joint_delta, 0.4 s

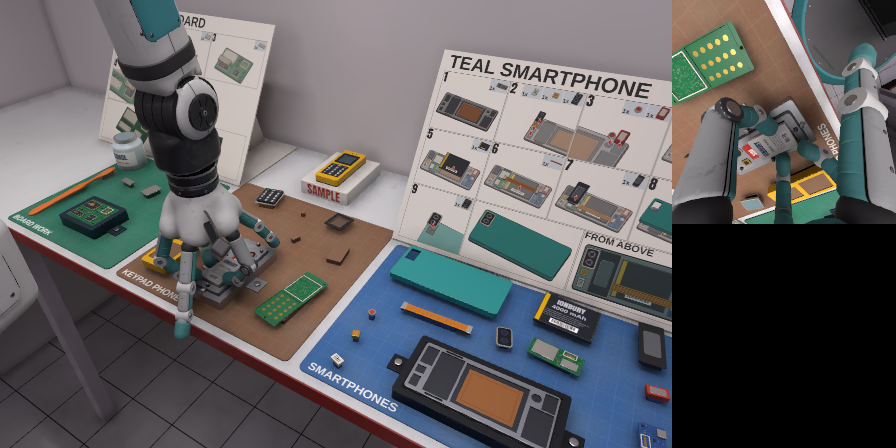R joints 15 36 133 -1 11 -92, 406 -95 22, 0 0 -100, 21 98 0, 34, tips 0 -25 132, 102 -33 139, 14 20 132, -16 20 132, -100 -32 139. Torso joints 693. Camera -36 -399 472, 78 22 -58, 26 -96 -1

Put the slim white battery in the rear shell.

R501505498497498498496t500502499i503499497m499499499r501497498l500500500
